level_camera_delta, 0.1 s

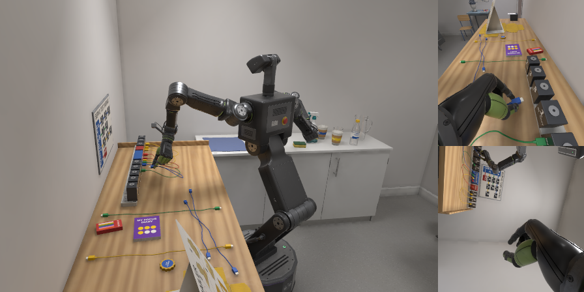R 319 453 2180, -81 28 51, -58 -40 -71, 7, tips 15 31 124, 15 63 126, 7 43 74, -10 40 66, -21 39 60. L -316 672 1493, -53 83 -18, -42 -7 91, 2, tips 17 -35 124, 16 -58 126, 6 -45 63, -10 -43 56, -22 -42 51. Base. Camera 781, 1 35 94, 100 -3 0

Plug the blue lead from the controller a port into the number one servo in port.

R500500500500500500499t500501500i500500500m500500500r500500500l500500499 L483523505496513497498t502481493i503519492m500500500r500500500l501500500 B500500500
